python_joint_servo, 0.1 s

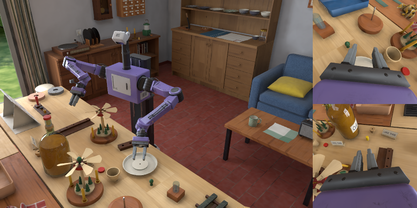R joints 121 42 74 120 41 76 56, 553 -72 996, 76 16 -63, 19 -98 -1, 17. L joints 123 78 42 94 25 49 64, 623 575 869, 73 42 -53, 51 -86 1, 46. Torso joints 625. Base. Camera 1530 1360 1852, -72 -52 -47, -58 81 -1
right.servo_j([2.105, 0.727, 1.294, 2.099, 0.709, 1.332, 0.984])
right.gripper.move(0.017)
left.servo_j([2.152, 1.365, 0.740, 1.637, 0.428, 0.847, 1.123])
left.gripper.move(0.046)
torso.move(0.625)
base.move(0.000, 0.000, 0.000)

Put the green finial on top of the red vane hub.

right.servo_j([2.021, 0.834, 1.207, 2.145, 0.550, 1.236, 1.053])
left.servo_j([2.073, 1.285, 0.719, 1.418, 0.623, 0.740, 1.082])
